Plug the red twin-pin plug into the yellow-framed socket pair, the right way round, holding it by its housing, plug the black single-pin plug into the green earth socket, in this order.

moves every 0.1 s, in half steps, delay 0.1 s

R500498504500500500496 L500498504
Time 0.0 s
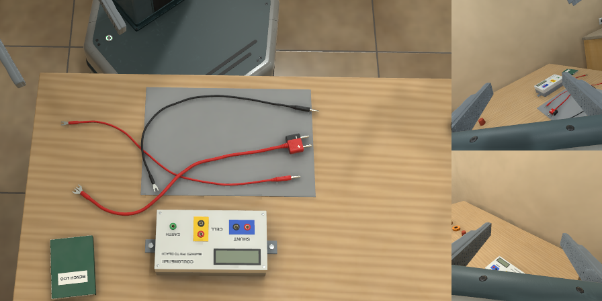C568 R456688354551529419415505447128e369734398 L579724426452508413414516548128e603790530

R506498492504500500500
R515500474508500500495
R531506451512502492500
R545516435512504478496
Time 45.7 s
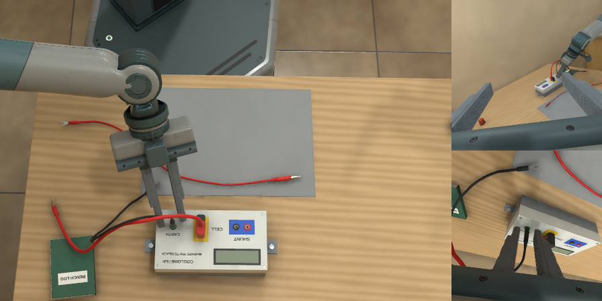C568 R482787331517577439596501528026e387717381 L579724426452508413414516549128e603790530

R496482514
R493462530
R487436550
R482414568
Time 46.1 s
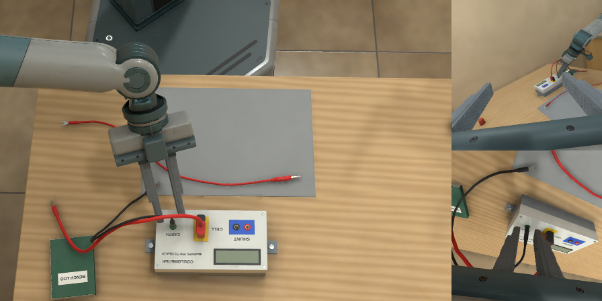C568 R481784334517577439596501528026e386717381 L579724426452508413414516549128e603790530

R478398579
R478394585
R480402578
R483418566
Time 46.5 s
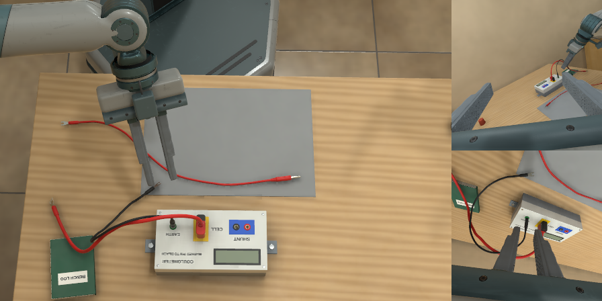C568 R478768346518577439596500528026e382713384 L579724426452508413414516549128e603790530

R487446544
hold
hold
hold
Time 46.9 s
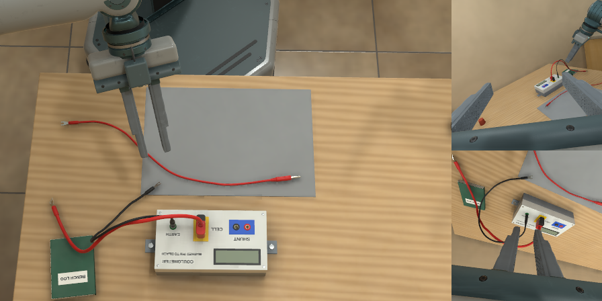C568 R476760352517577439596501528026e380710385 L579724426452508413414516549128e603790530

hold
hold
hold
hold
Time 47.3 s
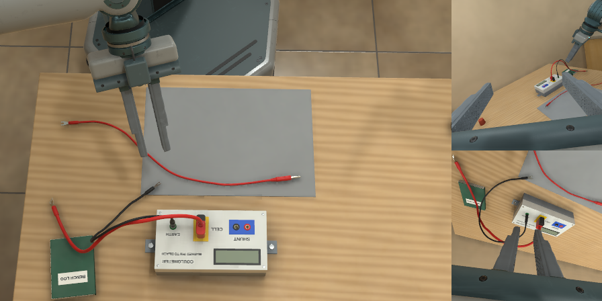C568 R476760352517577439596501528026e380710385 L579724426452508413414516549128e603790530

hold
hold
hold
hold
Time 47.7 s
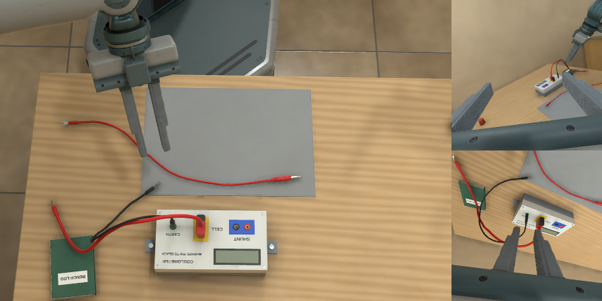C568 R476760352517577439596501528026e380710385 L579724426452508413414516549128e603790530

done
